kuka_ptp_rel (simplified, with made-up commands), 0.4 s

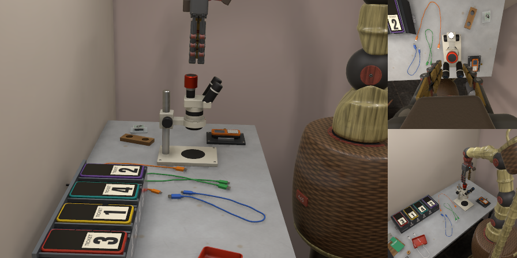R joints 35 1 16 100 0 62 -16, 441 -291 344, 1 -1 -100, -33 -95 0, 59. Torso joints 266. Camera 910 1081 651, -30 -89 -35, -95 31 3

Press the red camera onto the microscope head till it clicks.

PTP_REL {A1 0.62, A2 -2.56, A3 -0.52, A4 1.57, A5 -0.03, A6 1.57, A7 -0.61}
